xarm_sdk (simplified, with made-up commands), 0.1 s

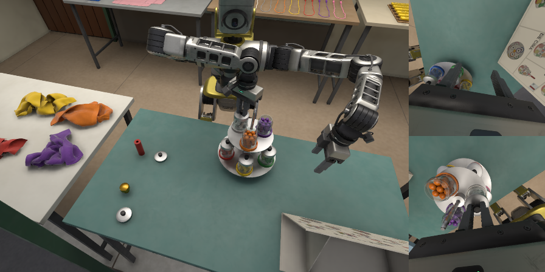R 337 73 251, 0 0 -100, -52 -85 0, 16. L 480 337 201, -1 -17 -99, 100 -3 -1, 68. Base. Camera 967 53 832, -64 -13 -76, -18 98 -2
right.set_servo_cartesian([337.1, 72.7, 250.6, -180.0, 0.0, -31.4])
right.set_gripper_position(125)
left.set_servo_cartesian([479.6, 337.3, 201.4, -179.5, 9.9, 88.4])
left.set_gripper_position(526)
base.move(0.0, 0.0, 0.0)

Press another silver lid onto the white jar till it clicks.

right.set_servo_cartesian([337.1, 72.8, 249.8, -180.0, 0.0, -31.3])
right.set_gripper_position(70)
left.set_servo_cartesian([479.7, 337.0, 202.1, -179.6, 9.9, 88.4])
base.move(-0.3, -0.1, 0.0)
